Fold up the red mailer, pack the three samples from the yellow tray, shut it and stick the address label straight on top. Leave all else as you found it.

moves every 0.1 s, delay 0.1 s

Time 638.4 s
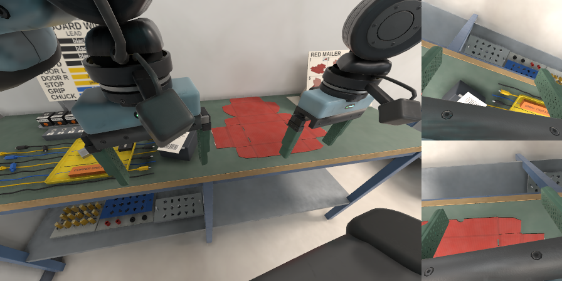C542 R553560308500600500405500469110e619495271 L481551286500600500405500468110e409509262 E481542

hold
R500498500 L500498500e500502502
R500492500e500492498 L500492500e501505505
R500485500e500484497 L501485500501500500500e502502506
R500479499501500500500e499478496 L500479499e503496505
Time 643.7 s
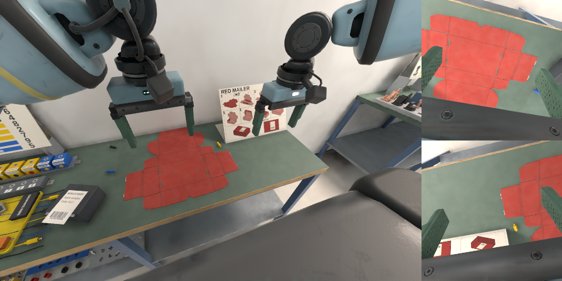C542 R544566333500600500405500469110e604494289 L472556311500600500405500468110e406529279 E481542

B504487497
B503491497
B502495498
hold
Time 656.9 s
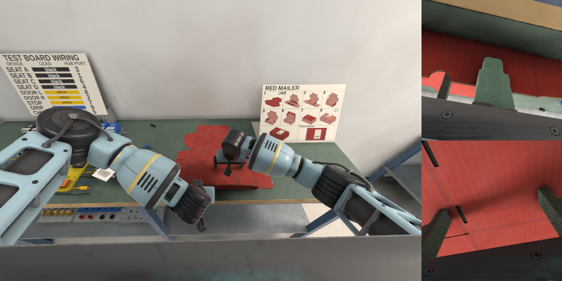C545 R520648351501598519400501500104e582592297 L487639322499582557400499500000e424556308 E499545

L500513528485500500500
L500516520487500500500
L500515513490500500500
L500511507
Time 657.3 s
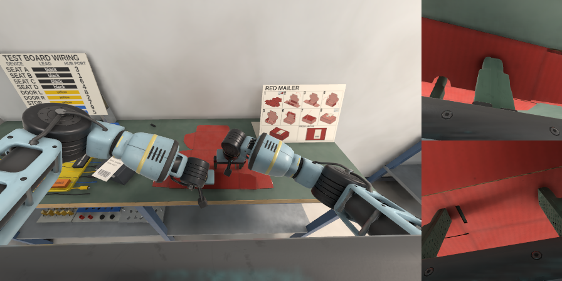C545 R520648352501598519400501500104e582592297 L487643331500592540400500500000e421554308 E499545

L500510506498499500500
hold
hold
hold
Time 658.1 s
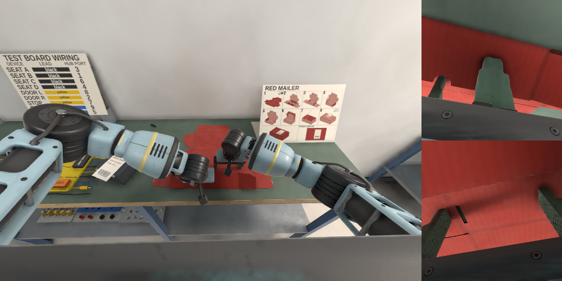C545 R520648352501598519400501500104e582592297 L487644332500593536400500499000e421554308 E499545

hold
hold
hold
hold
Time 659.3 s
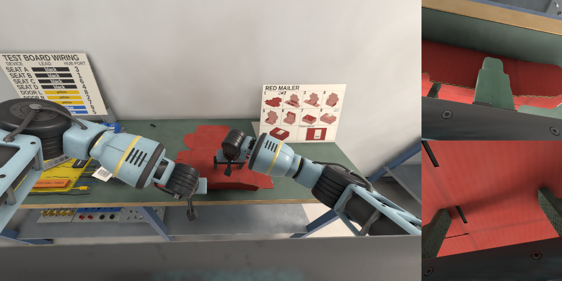C545 R520648351501598519400501500104e583592297 L480639317501594535400501503000e414550306 E499545

L460520499498500500500
L458513509497500499500
L465507519496500497500
L475505528496500494500e467502481
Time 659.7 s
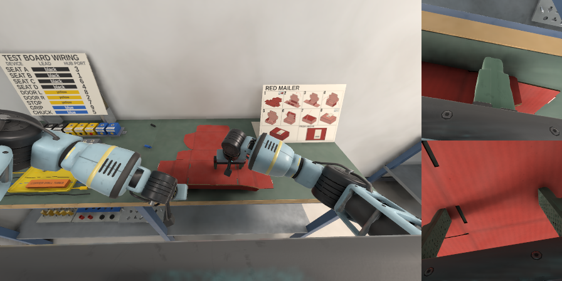C545 R520648351501598519400501500104e583592297 L463646317502595532400501502000e399553301 E499545

L491504534496500490500e478506486
L506503535496501488500e493504495
L522501534497501489500
L533501528496500492500
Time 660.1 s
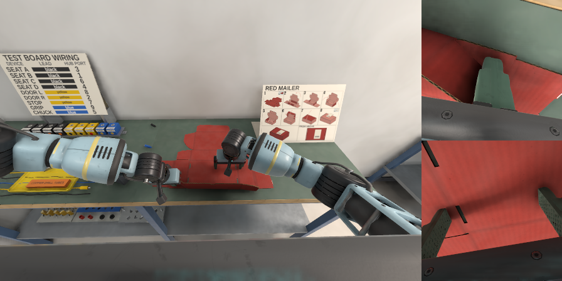C545 R520648352501598519400501500104e583592297 L461647331517595527401517503000e390553296 E499545

L539502516495501498500
L539503506494501504500
L530503496493501507500
L519503490493501508500
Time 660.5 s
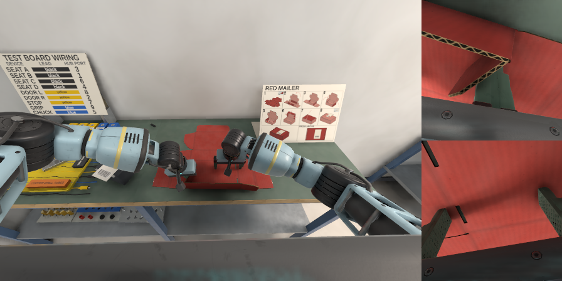C545 R520648351501598519400501500104e582592297 L477647336517597519402517502000e404555302 E499545

L512503487493501508500
L509503487494501508500
L505506492495500506500
L502509498497500504500
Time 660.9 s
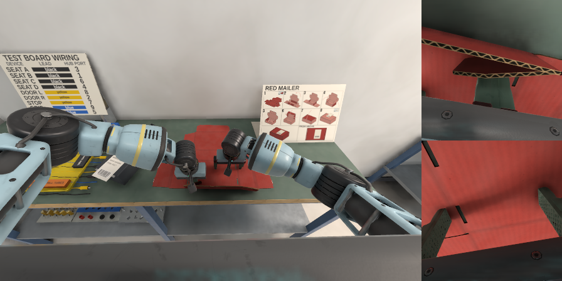C545 R520648351501598519400501500104e582592297 L482648331506599509400506503000e415555306 E499545

L500507500
L500507500499500500500
hold
hold
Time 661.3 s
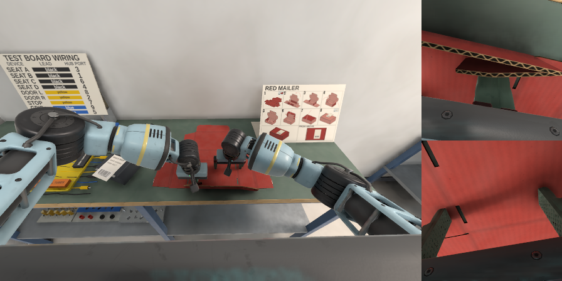C545 R520648352501598519400501500104e582592297 L482649331504600507400503502000e417555307 E499545

L494500507503500495540
L486493515507500491540e471493493
L472488523505499491537e463489489
L463484526501500494500
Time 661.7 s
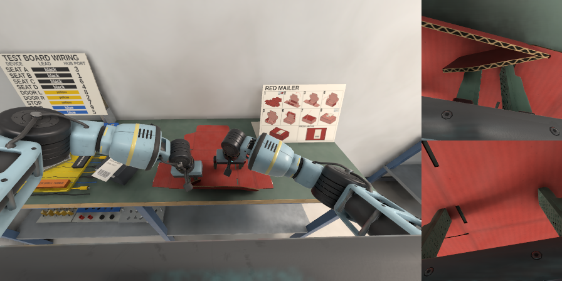C545 R519648351501598519400501500104e582592297 L478646334512598513401511503029e411554305 E499545

L460480529496501500500
L465478531492501505500
L478485539492501505500
L489493547494500503500
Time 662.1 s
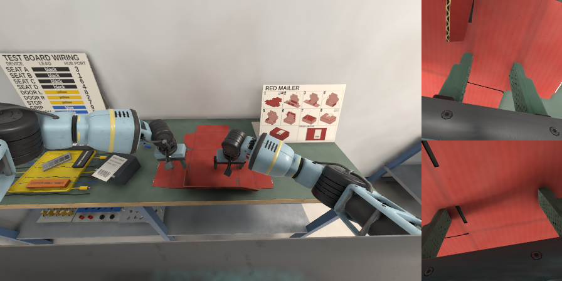C545 R520648351501598519400501500104e583592297 L462637348511599506401511503045e401549302 E499545

L495501547496500502500
L498504545497501501500
L500513534
L501525518
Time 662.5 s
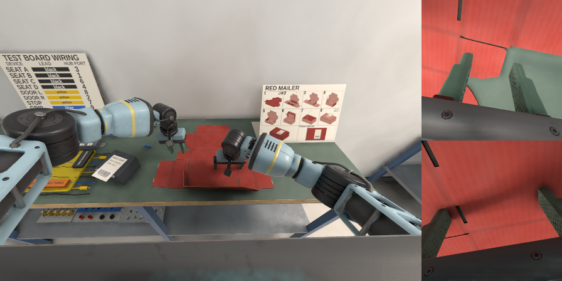C545 R519648351501598519400501500104e582592297 L460637367509600500400509503045e414555306 E499545

L500527507
L500515503
L501504502500500500500
hold
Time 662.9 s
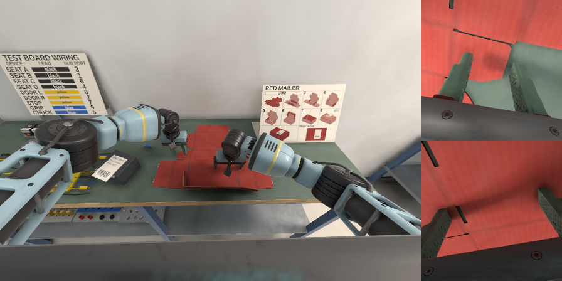C545 R520648351501598519400501500104e582592297 L460645370509600500400509503045e421562307 E499545

hold
L500511501500499500500
L501518501
L505514501
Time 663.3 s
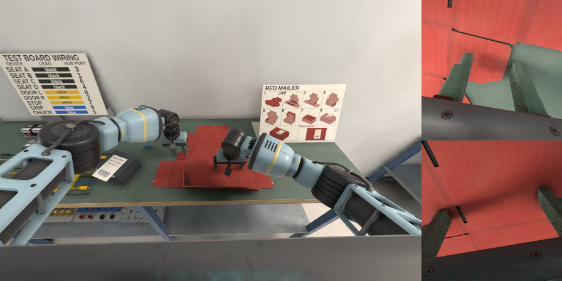C545 R520648351501598519400501500104e582592297 L460648370509600500400509502045e422563307 E499545

L508504502
L508503502500500500500
L507501501500500499500
L505496501500500498500
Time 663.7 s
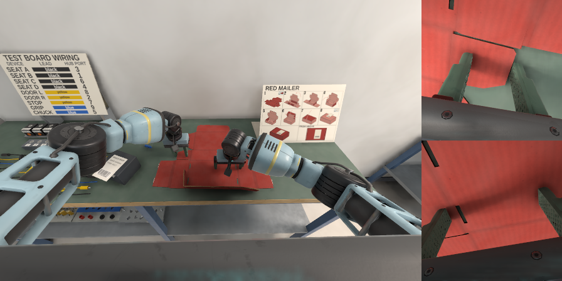C545 R520648352501598519400501500104e583592297 L461649370507600500400507501046e425565307 E499545

L505490501500500496500
L507484501500500495500
L510481501500501495500
L514481500500501495500
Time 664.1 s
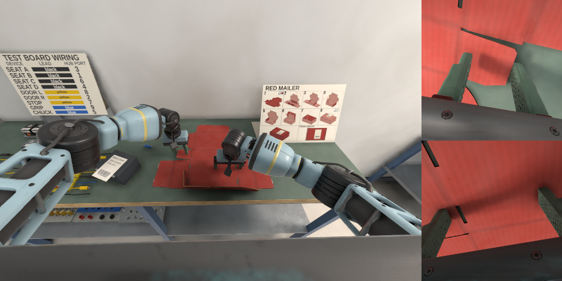C545 R520648351501598519400501500104e583592297 L462644370511599500401511501046e422563307 E499545

L518482500500500495500
L521484500499500495500
L525489500499501494500
L534498500500501490500
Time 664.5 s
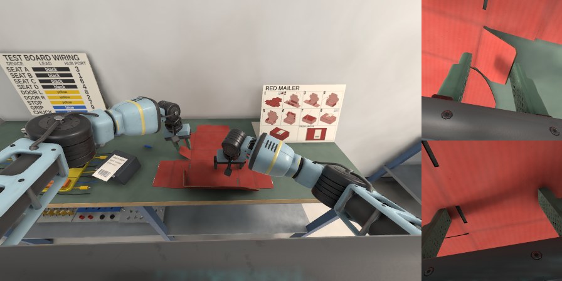C545 R520648352501598519400501500104e583592297 L467635370517599500401517501047e421559308 E499545

L543508500500501485500
L548524499499501484500
L544542499499501486500
L526553499499501491500
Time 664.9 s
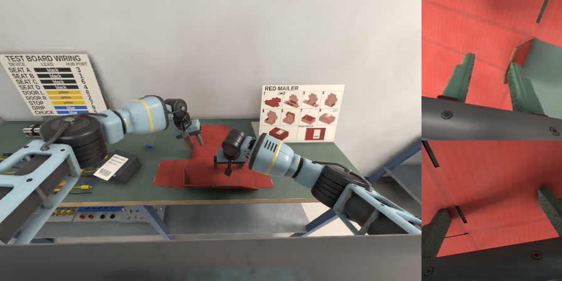C545 R519648353500598520400500500104e582592298 L483635371533594499406533501045e425560309 E499545

L518523504501500493500
L509509502
L504504500501500499500
L493490501500500505500e491484503
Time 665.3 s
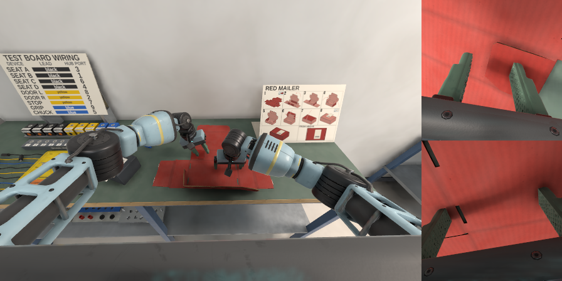C545 R520648352501598519400501500104e583592297 L489645370539592500408539501046e433570307 E499545

L480475500500500511500
L465471499500500512500
L456478496499500511500
L453486491499500509500
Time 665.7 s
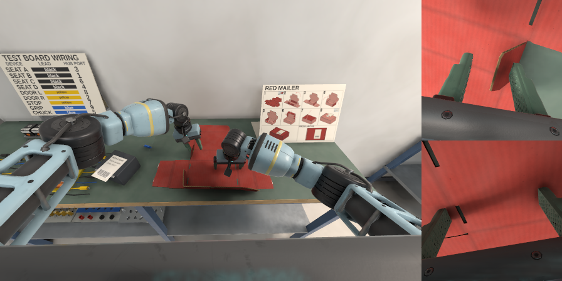C545 R519648351501598519400501500104e582592297 L478635369525597500403525501045e425560308 E499545

L455491486500501507500
L455496482500501506500
L456500479499500505500
L459507476499500504500e464490485
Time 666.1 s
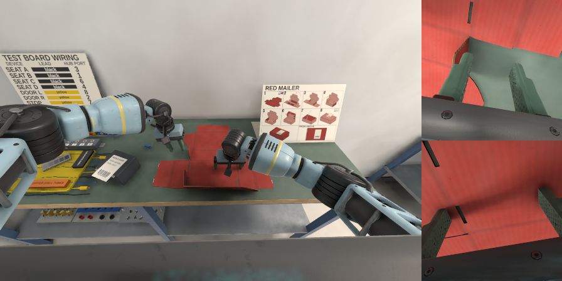C545 R520648351501598519400501500104e583592297 L458630362515599501401515502045e408552304 E499545

L463514474499500504500
L467520474499500503500
L471524477499500503500
L482529486
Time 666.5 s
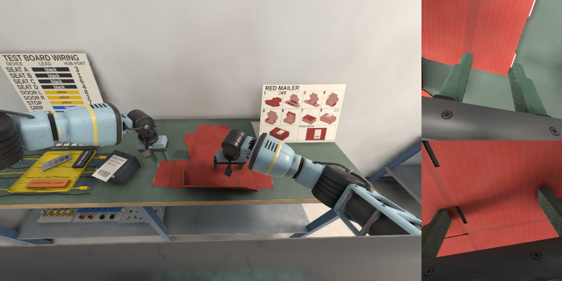C545 R520648351501598519400501500104e583592297 L442637350510600500401510502045e393550298 E499545

L494529496
L500520500
hold
hold
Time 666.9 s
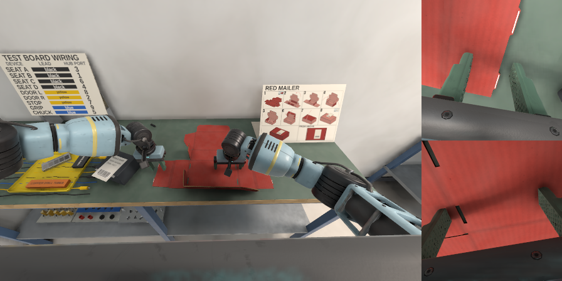C545 R520648351501598518400501500104e583592297 L439646347509600500400509502045e391554296 E499545

hold
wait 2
L501503501
hold
hold
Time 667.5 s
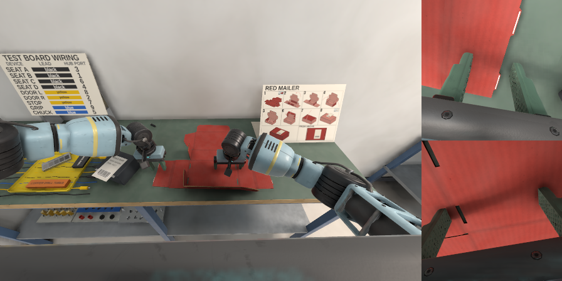C545 R520648351501598519400501500104e583592297 L439646347509600500400509502045e391555296 E499545

hold
L503507500
L506512498
L508510498
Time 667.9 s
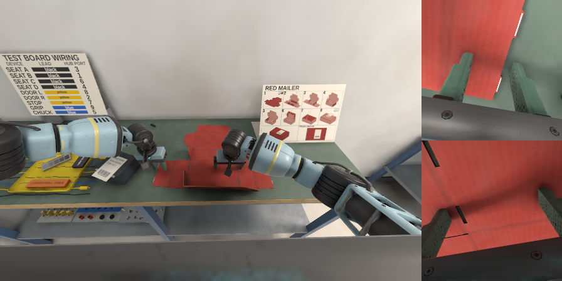C545 R520648351501598519400501500104e583592297 L440648347509600500400509502045e392555296 E499545

L508504500500499500500
L508502500
L506500500
L504496500500500498500
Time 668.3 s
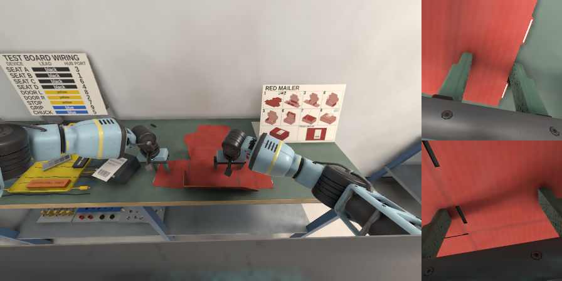C545 R520648351501598519400501500104e583592297 L442649347508600500400508501046e393556297 E499545

L505490500500500497500
L507484501499500496500
L510482501499500495500
L514481501500500494500e497490499
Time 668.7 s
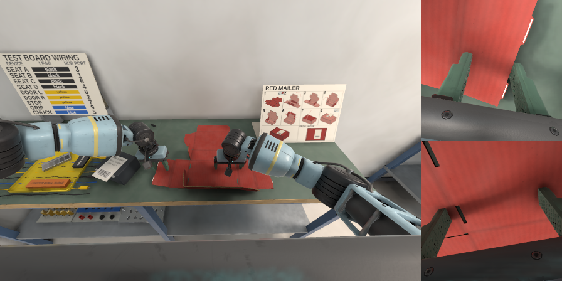C545 R520648351501598518400501499104e583592297 L443644346511599500401511501046e392554296 E499545

L517482501500501494500
L520484501500501495500
L524488501500500494500
L534497500500500494500
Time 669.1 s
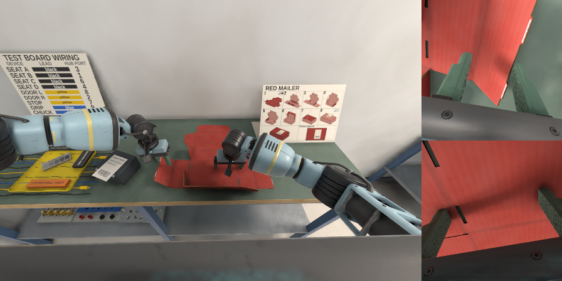C545 R520648351501598519400501499104e583592297 L447636346515599500401515501047e391550296 E499545

L544508500499501495500
L548523500499501494500
L540541500
L519549501500500497500
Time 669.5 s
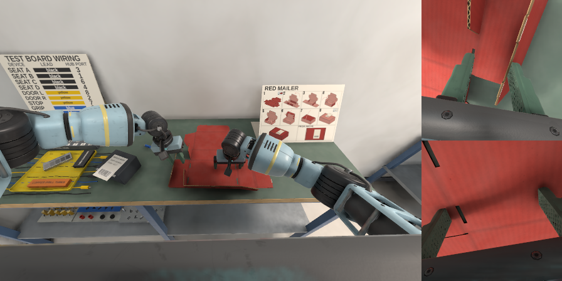C545 R519648352500598520400500499104e581592298 L464635347521598500402521501044e397550301 E499545

L513527504
L506511503
hold
hold
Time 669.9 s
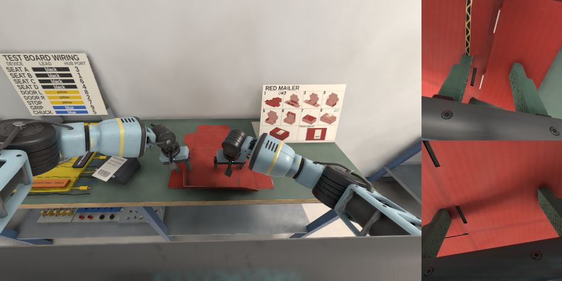C545 R520648351500598519400501499104e583592297 L468646346523597500403523501045e404559302 E499545

hold
hold
L504487501500501501540
L502473501500501504500e501478503
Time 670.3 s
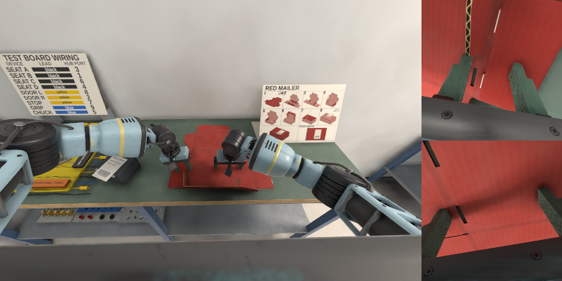C545 R520648351500598519400501499104e583592297 L468646346522597500403522501045e404559302 E499545

L487473501500500506500e496475500
L473485501499500508500
L477504502499500507500
L490521501499500506500
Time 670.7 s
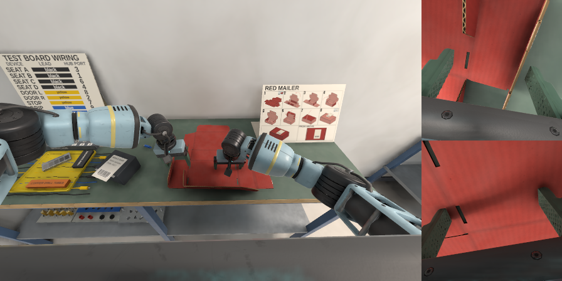C545 R520648351500598519400501499104e583592297 L462636346513599500401513501085e402550302 E499545

L499524502
L502520502
L502519501
L503518501
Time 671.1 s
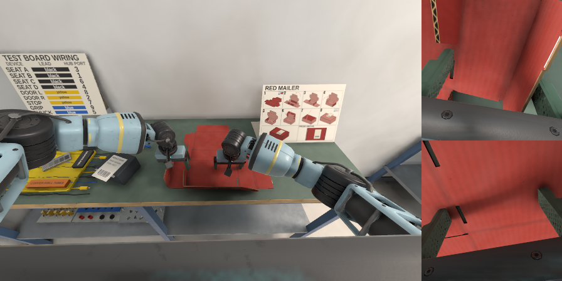C545 R520648351500598518400501499104e582592297 L461645346509600500400509501085e404554303 E499545

L506512501
L508504501
L508502501
L505500501
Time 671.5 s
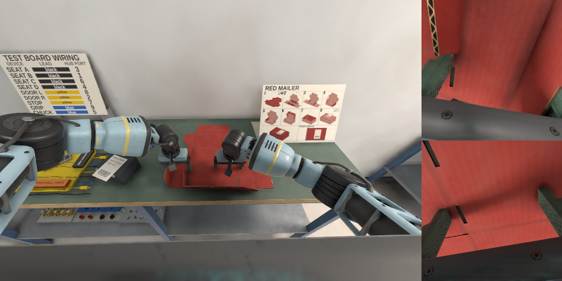C545 R520648351500598519400501499104e583592297 L462648347508600500400508501086e407556304 E499545

L503494501500500498500
L503487501500500497500
L506481501500500496500
L509478501500500496500
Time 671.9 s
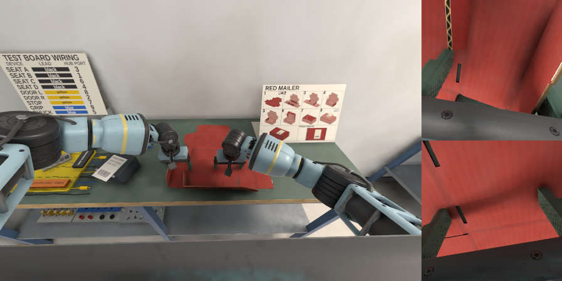C545 R520648351500598518400501499104e583592297 L464645346510599500401510501086e406555304 E499545

L513477500500500495500
L516478500499500494500
L514485501499500491500
L511492501500500487500
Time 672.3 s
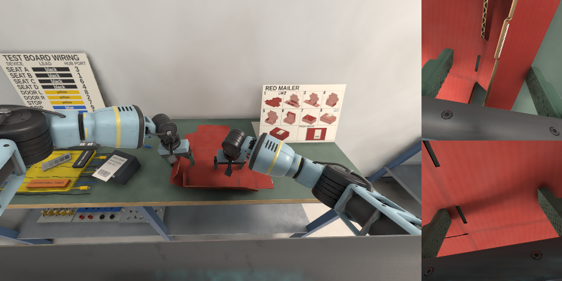C545 R520648351500598518400501499104e583592297 L468635346517599500401517501087e404551303 E499545

L510496501500500485500
L511497501500501485500e486509493
L513498501499501484500e487511493
L516499501499501484500
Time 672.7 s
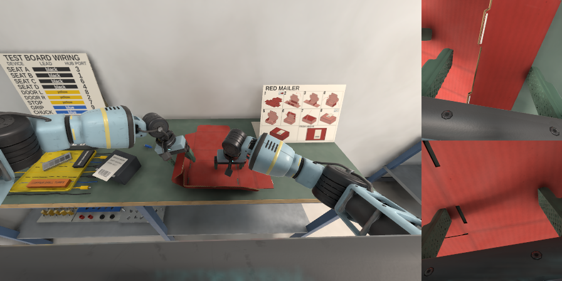C545 R520648352501598519400501499104e583592297 L470632347534594500406534501088e398553300 E499545

L523500501500500488500
L530501500500501492500
L527505500500501494500
hold
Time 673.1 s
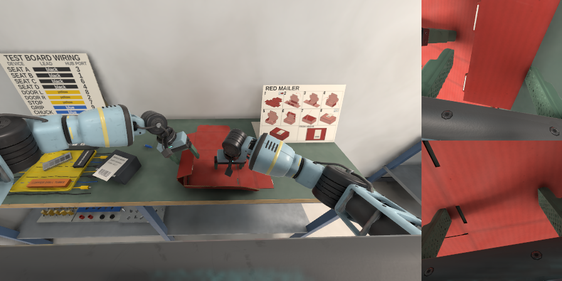C545 R520648352500598519400501499104e583592297 L476627347543590499410543500085e397554300 E499545

hold
L505515501
R501516498498500501460 L503514501500501496496
R501516498498500501460 L490512502501501501500
